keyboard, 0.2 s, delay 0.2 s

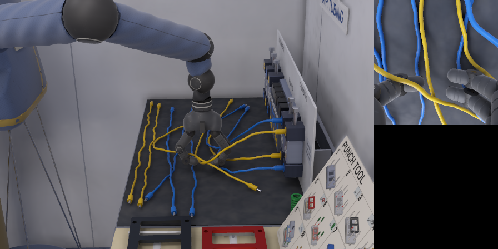R 27 797 1521, 1 100 -4, 100 -1 -4, 34, tips 0 -29 158, 15 27 160, -15 28 161. Base. Camera 821, -1 40 92, 100 3 0

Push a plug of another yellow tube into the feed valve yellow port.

> r3 x1
